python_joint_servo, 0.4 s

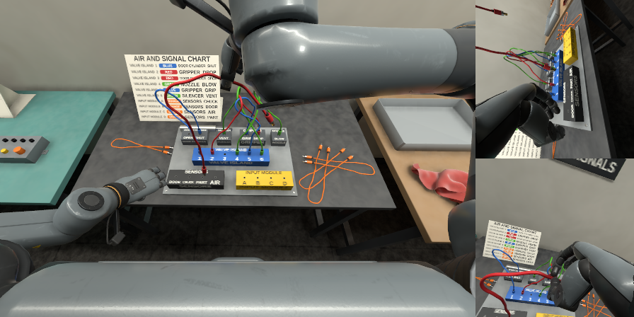R joints 84 55 -56 140 64 -99 122, 453 19 484, 11 33 -94, 96 -29 1, 0, tips 18 36 108, 24 52 109, 6 45 63, -14 43 56. L joints 62 109 -125 138 -49 -26 83, 363 271 167, 39 28 -88, -62 79 -2, 24, tips 17 -26 124, 25 -67 125, 6 -67 125, -14 -68 121. Torso joints 773. Base. Head 0 57. Camera 120 0 714, 54 0 -84, 0 -100 0
right.servo_j([1.461, 0.954, -0.971, 2.439, 1.119, -1.732, 2.122])
right.gripper.move(0.000)
right.move_thumb(0.018, 0.036, 0.108)
right.move_index(0.024, 0.052, 0.109)
right.move_middle(0.006, 0.045, 0.063)
right.move_ring(-0.014, 0.043, 0.056)
left.servo_j([1.082, 1.894, -2.181, 2.402, -0.852, -0.458, 1.445])
left.gripper.move(0.024)
left.move_thumb(0.017, -0.026, 0.124)
left.move_index(0.025, -0.067, 0.125)
left.move_middle(0.006, -0.067, 0.125)
left.move_ring(-0.014, -0.068, 0.121)
torso.move(0.773)
base.move(0.000, 0.000, 0.000)
head.move(-0.001, 0.999)

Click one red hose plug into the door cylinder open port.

right.servo_j([1.538, 0.716, -1.081, 2.354, 1.042, -1.729, 2.182])
right.move_thumb(0.019, 0.043, 0.104)
right.move_index(0.023, 0.045, 0.106)
right.move_ring(-0.013, 0.042, 0.057)
left.servo_j([0.819, 1.694, -2.144, 2.361, -1.227, -0.760, 1.401])
left.move_thumb(0.016, -0.027, 0.123)
left.move_middle(0.006, -0.068, 0.125)
